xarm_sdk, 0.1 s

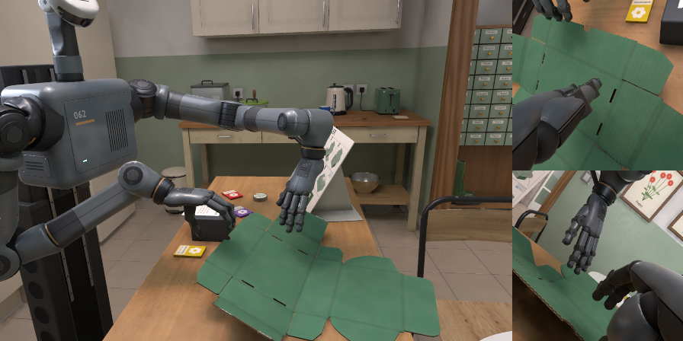R 440 -12 128, 42 11 -90, 88 22 43, 70, tips 17 3 123, 27 90 125, 6 90 124, -16 90 121. L 630 172 137, 18 43 -88, 34 81 47, 28, tips 61 -101 75, 33 -140 99, 6 -151 104, -22 -142 99. Base. Camera 829 -734 522, -34 89 -30, 94 35 -3
right.set_servo_cartesian([440.2, -12.5, 128.3, 154.6, -0.1, 104.3])
right.set_gripper_position(622)
right.move_thumb(17.0, 3.1, 123.3)
right.move_index(27.5, 89.9, 124.6)
right.move_middle(5.6, 90.0, 124.4)
right.move_ring(-16.5, 90.2, 121.4)
left.set_servo_cartesian([630.1, 172.3, 136.6, 152.0, 0.0, 157.1])
left.set_gripper_position(247)
left.move_thumb(61.4, -101.2, 74.9)
left.move_index(33.0, -140.2, 99.2)
left.move_middle(5.6, -151.0, 103.7)
left.move_ring(-21.6, -141.9, 99.3)
base.move(0.0, 0.0, 0.0)

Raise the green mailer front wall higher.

right.set_servo_cartesian([442.2, -12.5, 126.7, 154.6, -0.1, 104.1])
right.set_gripper_position(581)
right.move_thumb(17.0, 8.1, 123.3)
right.move_index(27.0, 85.4, 124.6)
right.move_middle(5.6, 86.0, 124.4)
right.move_ring(-16.0, 87.1, 121.4)
left.set_gripper_position(246)
left.move_thumb(58.5, -102.6, 74.3)
left.move_index(33.2, -142.8, 96.3)
left.move_middle(5.6, -152.6, 101.5)
left.move_ring(-22.2, -144.6, 97.2)
base.move(-0.2, 0.0, 0.0)
